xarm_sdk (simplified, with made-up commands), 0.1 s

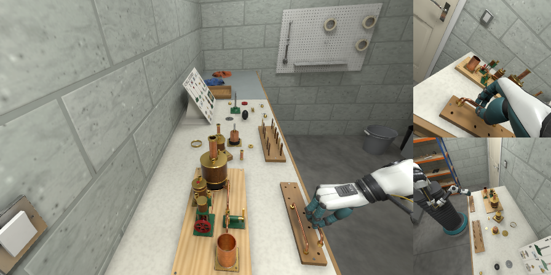R 379 -350 91, 24 -13 -96, 83 -48 27, 2, tips 15 38 124, 24 55 126, 6 55 125, -10 41 57, -21 41 52. Base. Camera 766 -142 592, -31 -80 -52, -92 40 -6
arm.set_servo_cartesian([378.7, -350.1, 90.8, 164.2, -0.3, 60.0])
arm.set_gripper_position(18)
arm.move_thumb(14.9, 37.8, 124.0)
arm.move_index(23.7, 54.5, 125.6)
arm.move_middle(6.4, 55.2, 124.9)
arm.move_ring(-9.9, 41.4, 56.7)
arm.move_little(-21.5, 40.8, 51.8)
base.move(0.0, 0.0, 0.0)

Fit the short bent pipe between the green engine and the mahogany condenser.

arm.set_servo_cartesian([403.3, -375.4, 129.5, 164.3, -0.2, 60.0])
arm.set_gripper_position(0)
arm.move_thumb(16.2, 47.8, 120.9)
arm.move_index(22.5, 48.9, 123.7)
arm.move_middle(6.0, 50.3, 122.8)
arm.move_ring(-10.4, 41.8, 55.8)
arm.move_little(-21.4, 41.5, 51.1)
base.move(0.0, 0.2, 0.0)
